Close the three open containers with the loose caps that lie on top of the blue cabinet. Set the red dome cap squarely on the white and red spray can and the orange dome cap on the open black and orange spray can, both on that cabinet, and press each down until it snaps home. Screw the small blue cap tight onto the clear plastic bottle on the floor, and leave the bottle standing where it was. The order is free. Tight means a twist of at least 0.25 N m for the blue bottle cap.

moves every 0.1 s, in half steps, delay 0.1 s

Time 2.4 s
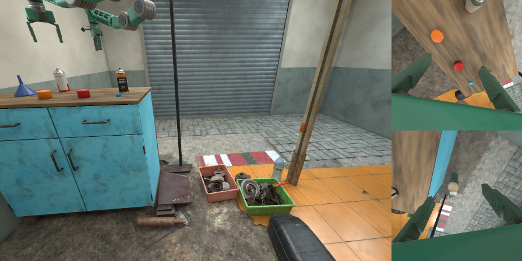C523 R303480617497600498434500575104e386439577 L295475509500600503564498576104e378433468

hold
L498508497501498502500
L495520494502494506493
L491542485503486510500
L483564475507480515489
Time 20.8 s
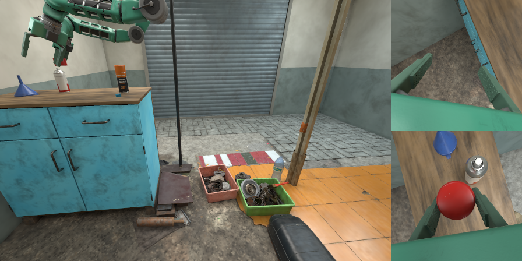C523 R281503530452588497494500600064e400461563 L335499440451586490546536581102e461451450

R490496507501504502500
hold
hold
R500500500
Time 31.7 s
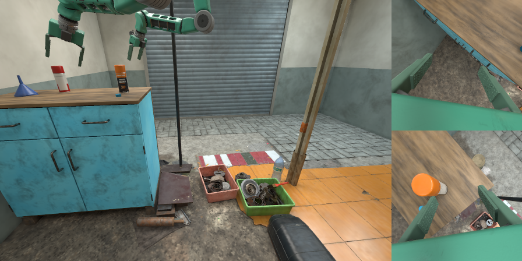C523 R395499553456588518533497594088e514453520 L354499449451586512577536552102e471449401

R510504447506460488500
R507508447506460488489
R505512448506460488500
R504514449505460486495
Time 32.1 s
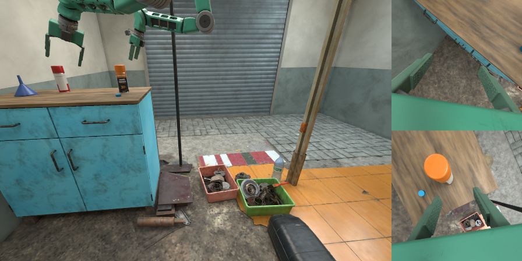C523 R396499543459591511507491599064e515452524 L354499449451586512577536552102e471449401

R502516450503460488500
R501518452504460489496
R499522453506460488500
R497524454506460488497
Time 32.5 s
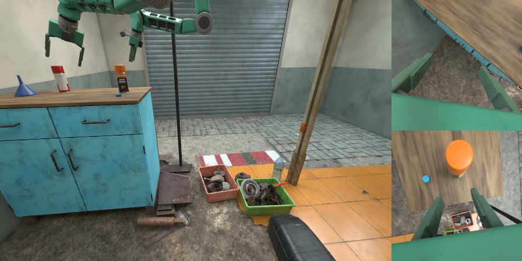C523 R397503533465594504480488597055e513453528 L354499449451586512577536552102e471449401

R495526454506460488500
R492530453506460488500
R491534456506460488500
R489536456506460488495
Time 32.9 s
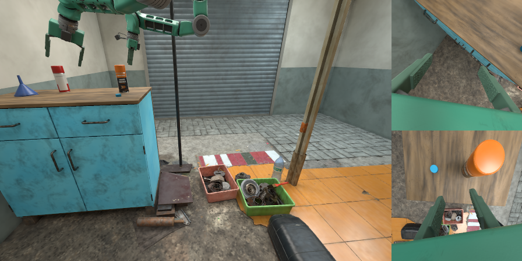C523 R396508525472596500454487588052e507455532 L354499449451586512577536552102e471449401

R488538459506460488500
R485542458506460488500
R484544459504460489500
R482546461504460489500
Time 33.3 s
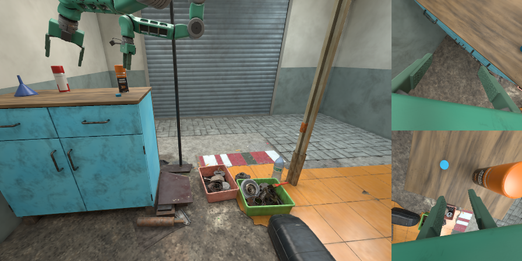C523 R393515517480598498432488572047e499459534 L354499449451586512577536552102e471449401

R481550462506460488500
R478552464506460488497
R475556464506460488500
R474556467506460488500
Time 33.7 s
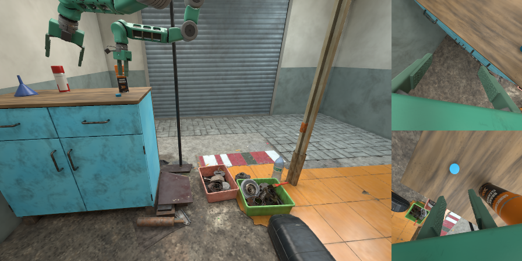C523 R390524509489599497414492551047e489462533 L354499449451586512577536552102e471449401

R476556468504462489500
R475552471504466489500
R480540477504474492500
R486526485502482496500
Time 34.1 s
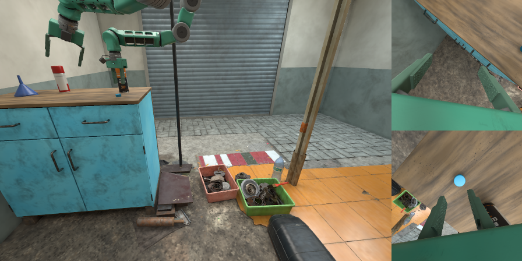C523 R385535503498600499404498528044e477464530 L354499449451586512577536552102e471449401

R495512494
hold
R499500498500500500500
hold
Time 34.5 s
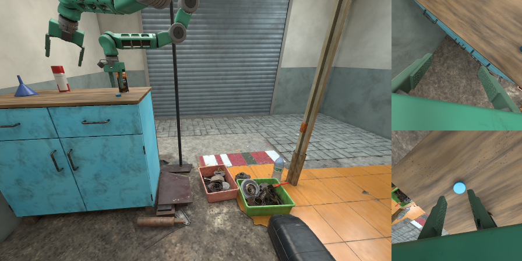C523 R383539501500600500402500520044e473464529 L354499449451586512577536552102e471449401

R500500500
R500506500
R498516501
R494534502
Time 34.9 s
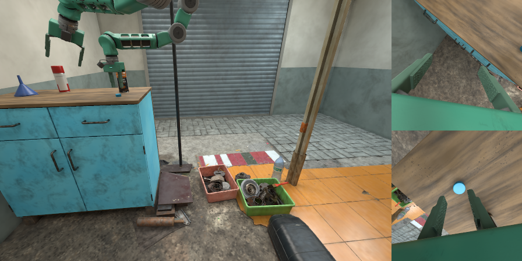C523 R383539501500600500402500520044e473464529 L354499449451586512577536552102e471449401

R492550503500502500500
R492554503
R494544502
R496530501
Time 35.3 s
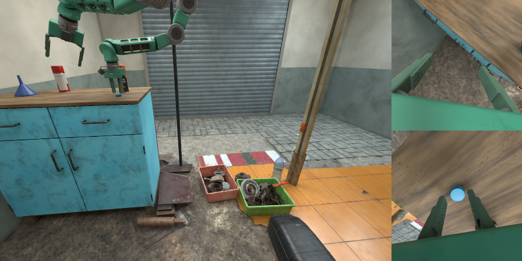C523 R382548502500600500402500520044e471465528 L354499449451586512577536552102e471449401

R498524501
R500516500
hold
R500502500
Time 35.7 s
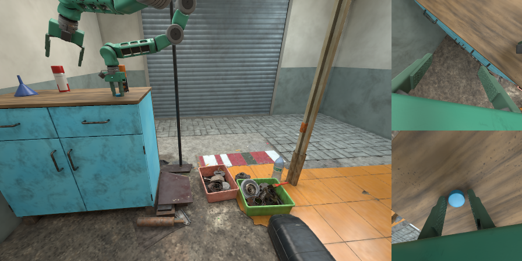C523 R381552502500600500402500521044e469466528 L354499449451586512577536552102e471449401

hold
R500500500500500500478
hold
hold
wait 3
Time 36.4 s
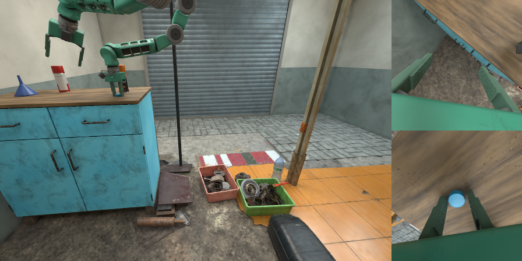C523 R381552502500600500402500521038e469466528 L354499449451586512577536552102e471449401

hold
hold
hold
R500500500500500500490
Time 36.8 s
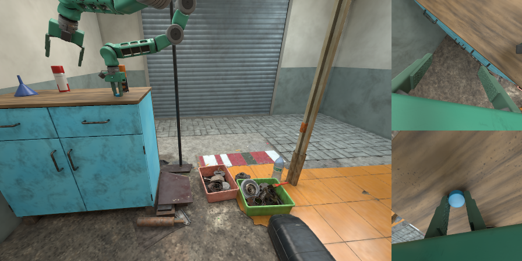C523 R381552502500600500402500521030e469466528 L354499449451586512577536552102e471449401

R500494500
R501482502
R501460504500498500500
R503436513500496503500
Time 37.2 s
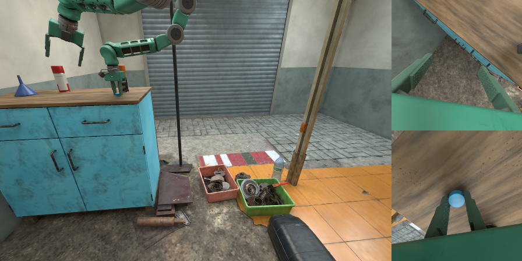C523 R381550502500600500402500520030e470466528 L354499449451586512577536552102e471449401

R504416528502492509500
R511410547507488515500
R516408561509484518500
R516410571510482523500
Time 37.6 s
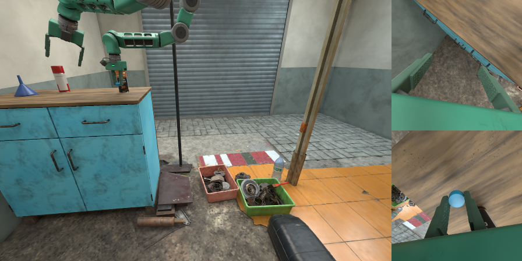C523 R383535508493600502401492514030e477464530 L354499449451586513578536552102e471449402

R516412576510480525500
R518416579510478525500
R519416581511476527500
R519418581511478527500
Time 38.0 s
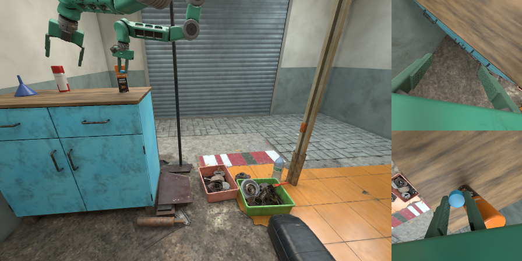C523 R386518522476597505403476500030e493460533 L354499449451586513578536552102e471449402

R517422578511478527500e580482476 Le500498500
R515428572510480525500
R514442560509484521500
R510458543507488515500
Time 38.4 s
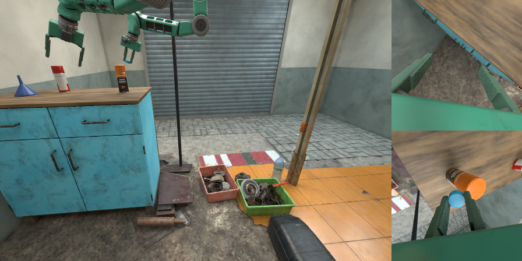C523 R390503537458591506410460484030e509455528 L354499448451586513578536552102e471449402

R505478524
R502490509
hold
hold
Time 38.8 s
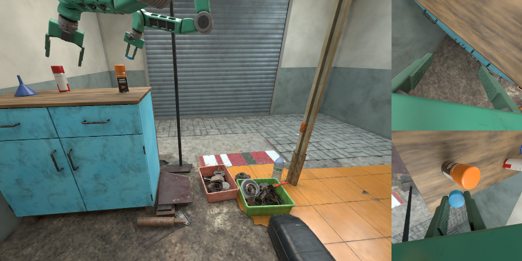C523 R391499541454589507412456480030e513453524 L354499449451586512577536552102e471449401

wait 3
B499496495
B496491487
B492484477
B488478467
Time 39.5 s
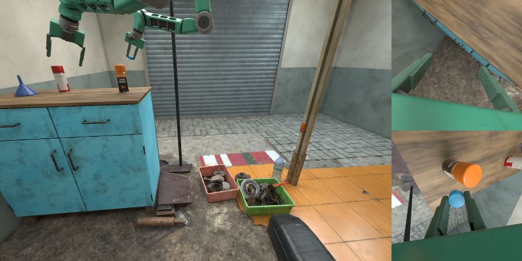C523 R393499543454589508412456481030e515453524 L354499451451586513578536551102e471449402

R501500502 B485472458
B482466450
B479461442
B476458435
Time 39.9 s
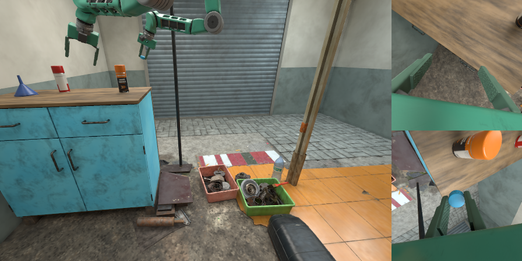C523 R411499558455589513411456492030e530453525 L362499471453586519584536541102e472449409

B474454429
B472451425
B471448421
B469447418
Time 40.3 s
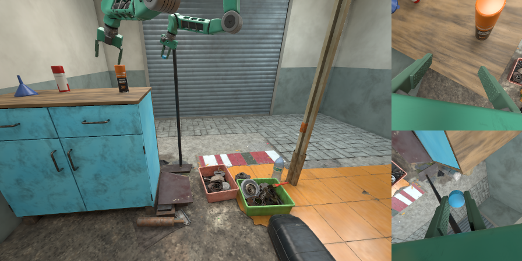C523 R446499579459589521411456510030e556453522 L381499504458586528590536523102e475449420

B469446417
B468446416
B469446417
B470448421
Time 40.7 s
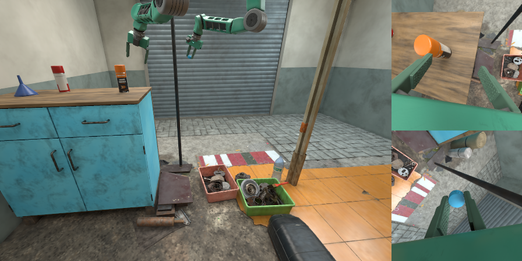C523 R493499594465589531416456532030e585453512 L411499537466586537593536501102e483449433

B471450424
B473453428
B476457433
B478461440
